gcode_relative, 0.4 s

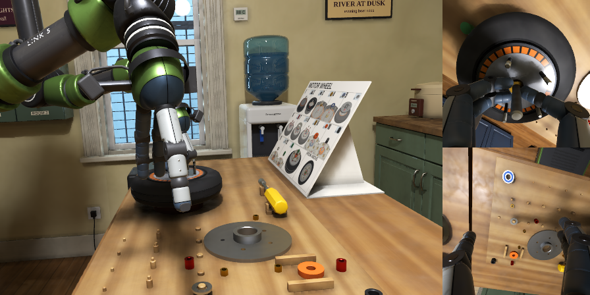R 449 -368 168, 0 0 -100, -31 95 0, 126, tips 0 -75 146, 12 74 147, -12 74 147. L 445 -11 91, 0 0 -100, 60 -80 0, 9, tips 0 13 129, 12 -13 131, -12 -13 131. Base. Camera 486 -800 284, 7 98 -18, 100 -8 -4

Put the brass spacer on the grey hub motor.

T1 G91 G1 X-16.7 Y-7.4 Z-15.1 A0.1 B0.1 C-0.5 S110.1
T1 M100 (thumb) 0.0 12.0 0.0
T1 M100 (index) 0.0 -11.9 0.0
T1 M100 (middle) 0.0 -11.9 0.0
T2 G91 G1 X0.0 Y0.0 Z0.0 A0.0 B0.0 C0.0 S7.5
T2 M100 (thumb) 0.0 2.7 1.6
T2 M100 (index) 0.0 -1.6 1.5
T2 M100 (middle) 0.0 -2.0 2.4
